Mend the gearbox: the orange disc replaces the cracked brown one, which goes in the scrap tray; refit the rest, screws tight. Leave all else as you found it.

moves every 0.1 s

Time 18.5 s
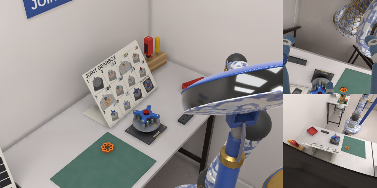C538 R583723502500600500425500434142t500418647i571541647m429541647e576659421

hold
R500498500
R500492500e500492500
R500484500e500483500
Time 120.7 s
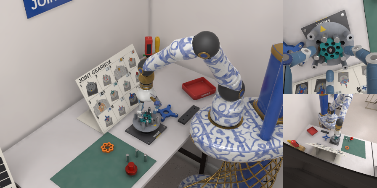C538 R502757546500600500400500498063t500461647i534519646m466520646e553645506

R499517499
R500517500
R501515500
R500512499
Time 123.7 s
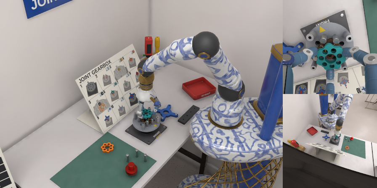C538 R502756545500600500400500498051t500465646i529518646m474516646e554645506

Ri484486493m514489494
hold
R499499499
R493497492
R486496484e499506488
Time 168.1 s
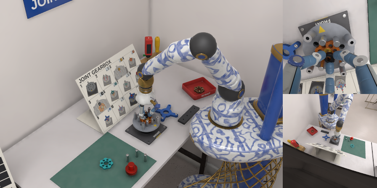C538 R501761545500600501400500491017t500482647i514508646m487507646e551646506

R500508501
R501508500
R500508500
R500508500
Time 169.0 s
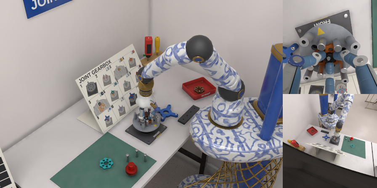C538 R501765545500600501400500491017t500482647i514508646m487508646e548648506

Ri501500500m499500500
Rt500498500i502501500m499501500
Rt500498500i502501500m498501500
Rt500497500i503502500m498502500
Rt500495500i504503500m496503500
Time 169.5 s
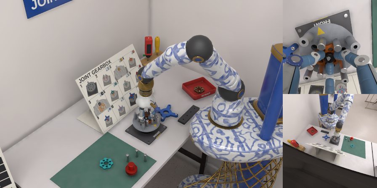C538 R501765545500600501400500491021t500480646i516509646m485508646e548648506

Rt500495500i505503500m496503500
Rt500495501m496502500
Rt500496501i504502501m496502500
Rm497501500
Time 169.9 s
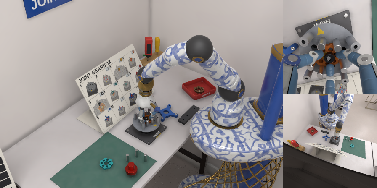C538 R501765545500600501400500491030t500476646i520511646m481511646e548648506

R501501500500500499500t500499501
Rt500502499i498499499m504498499
Rt500506498i493496497m509495497
R500501500t500509497i490494496m512493496
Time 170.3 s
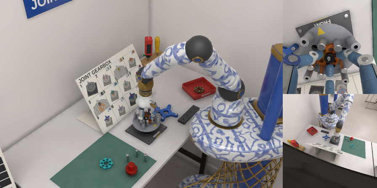C538 R501765545500600501400501491026t500478646i518511645m483510645e548648506

R500495500m509495496
R500484500t500496502i505503503m494504503
R498476498t500495502i506504503m492505503
R494472493500501500500t500494502i507504503m491505503
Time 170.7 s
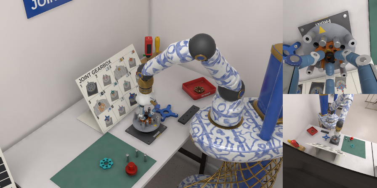C538 R501760544500600501400500491025t500478646i518510646m483510646e551646506

R494480493t500498501i503502501m496502501
Rm499500500
Rt500501500i499499500m501499500
R500500500m501500500
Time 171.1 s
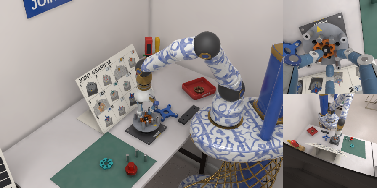C538 R500754543500600501400500492032t500476647i521512647m479512647e554644505

R496499495t500494500i505503500m496503500
R490500487t500489500i510506500m490506500
R481500476500501500500t500486500i512507500m488507500
R474500467
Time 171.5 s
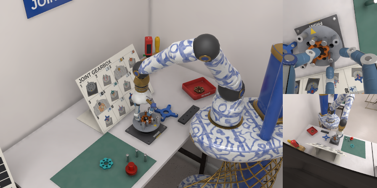C538 R496754538501600501400501492049t500467647i528516647m472516647e553646503

R470502462500502500500
R468505460
R468509460499502501500e486523480
R468514460
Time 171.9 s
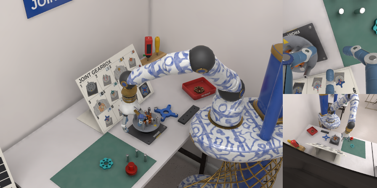C538 R483756521501600501400501495060t500462647i533519647m467519647e548654494

R469517461499501501500
R469519462499502501500
R469519462
R469519461499501501500
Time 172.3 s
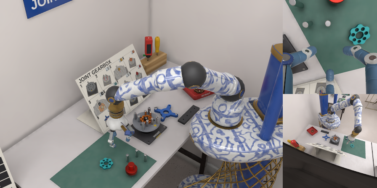C538 R470764505501600501400501497060t500462647i533519647m467519647e541666488

R471520464499501501500
R473522467499502501500e483534491
R479522475
R488521486
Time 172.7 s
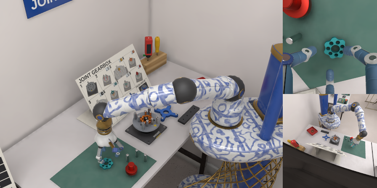C538 R459772491501600501400501499060t500462647i533519647m467519647e534680484

R496514496
R499506500
hold
hold
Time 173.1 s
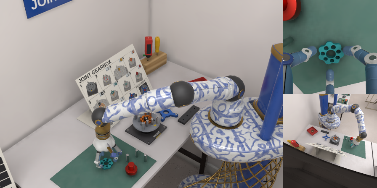C538 R458776490500600500400500499060t500462647i533519647m467519647e533682484

R500501500
R500506500499501501500
R499512500
R499513500
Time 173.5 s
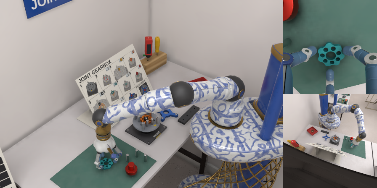C538 R458779490500600500400500500060t500462647i533519647m467519647e532683484

R500510500
R500506500
hold
hold
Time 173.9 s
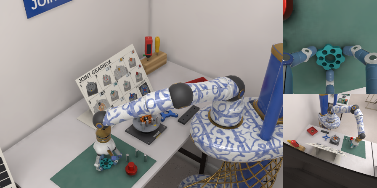C538 R457781490499600500400499500060t500462647i533519647m467519647e531684484

Rt500504500i497499500m502498500
Rt500506500i495498500m504497500
hold
Rt500506500i495497500
Rt500502500i499500500m505497500
Rt500504499i496497499m504498499
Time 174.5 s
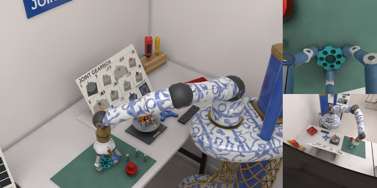C538 R457781490499600500400499500056t500464648i531518647m468518647e531684484

Rt500511497i488493496m511494497
Rt500517494i481489492m518490493
Rt500518493i479488491m520488492
Rt500518494i482488493
R500502500m518488493
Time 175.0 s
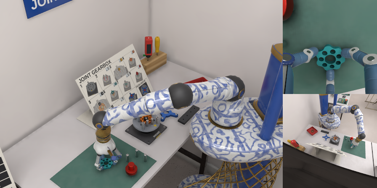C538 R457781490500600500400500500051t500465646i526517645m471518646e531685484

Rt500517495i486488494
hold
hold
R500498500i487488495m516487494
R500493500
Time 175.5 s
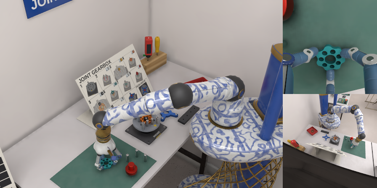C538 R458781490500600500400500500050t500465646i526517646m471518646e531684484

R500487500
R500485500
R500490500i485487493m515486494
hold
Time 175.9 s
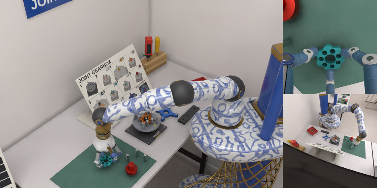C538 R458776490499600499400499500051t500465647i527517646m472517646e533682485

hold
Ri486486493
R501499501
R507494508
